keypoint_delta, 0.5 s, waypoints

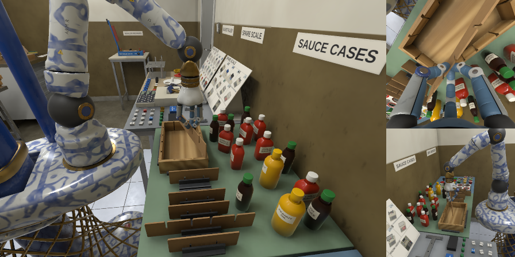R -8 327 554, 0 100 -1, 92 0 38, 0, tips 0 -10 146, 6 4 146, -6 4 146. Base. Camera 465, 0 53 85, 100 0 0

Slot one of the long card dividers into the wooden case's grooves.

R496512541500500506502500495t500514492i489489491m511488491 B500500500
